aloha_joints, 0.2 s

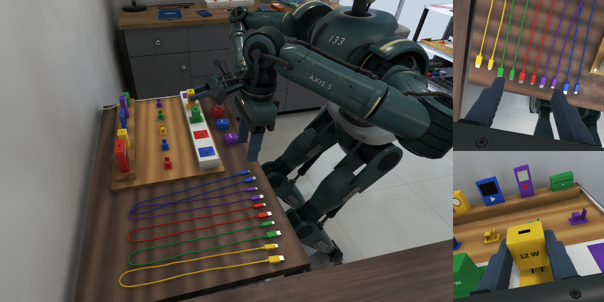R joints 86 56 -124 129 -17 -75 -66, 502 -222 82, 97 -1 -26, -1 -100 0, 37. L joints 106 61 -86 99 98 -103 -142, 462 323 233, 10 0 -100, 0 -100 0, 56. Torso joints 286. Base. Camera 633 794 614, -20 -76 -62, -97 25 0
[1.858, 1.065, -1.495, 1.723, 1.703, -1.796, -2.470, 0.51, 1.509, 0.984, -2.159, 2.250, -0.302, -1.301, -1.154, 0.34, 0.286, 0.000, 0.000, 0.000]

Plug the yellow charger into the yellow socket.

[1.858, 1.065, -1.495, 1.722, 1.702, -1.796, -2.470, 0.51, 1.486, 0.980, -2.164, 2.234, -0.327, -1.299, -1.139, 0.25, 0.286, 0.000, 0.000, 0.000]
